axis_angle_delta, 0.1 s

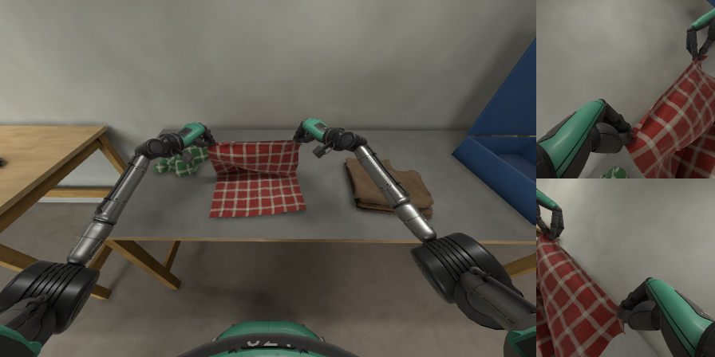R 692 -113 201, 50 34 -79, 66 44 61, 0, tips 20 45 124, 22 54 127, 5 42 122, -12 47 122, -28 49 109. L 671 212 198, 54 -28 -80, -71 36 -60, 0, tips 13 -45 124, 22 -49 125, 4 -49 126, -12 -47 122, -28 -49 110. Base. Head 0 42. Camera 107 0 577, 70 0 -71, 0 -100 0

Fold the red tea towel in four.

right position: -2.2 -0.1 -2.3; rotation: -0.41 0.41 0.81 2.5; thumb: 0.1 3.6 -2.3; index: -0.4 -2.8 -1.3; middle: 0.0 -0.5 -0.3; ring: 0.0 0.0 0.0; little: 0.0 0.1 0.0
left position: -2.5 0.1 -2.3; rotation: 0.36 0.86 -0.37 1.4; gripper: 0.0; thumb: 0.7 -3.7 -2.2; index: -0.3 2.1 -1.1; middle: 0.2 1.4 -0.8; ring: 0.0 0.0 0.0; little: 0.0 0.0 0.0
base: 0.0 0.0 0.0
head: -0.2 0.0
